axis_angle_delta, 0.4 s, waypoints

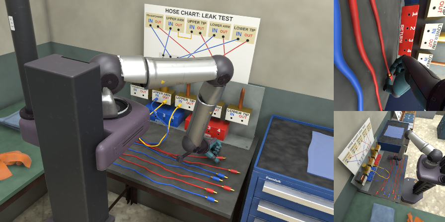R 525 -255 3, 29 -68 -67, 92 40 0, 7, tips 18 29 106, 18 59 108, 7 43 74, -10 40 66, -21 39 60. Base. Camera -553 -469 802, 80 36 -47, 44 -90 5

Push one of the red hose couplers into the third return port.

position: 0.0 0.0 0.0; gripper: 0.0; thumb: 0.1 1.1 -0.4; index: 0.2 -0.8 -0.5; middle: 0.0 0.0 -0.3; ring: 0.0 0.0 -0.3; little: 0.0 0.0 -0.3
base: 0.0 0.0 0.0
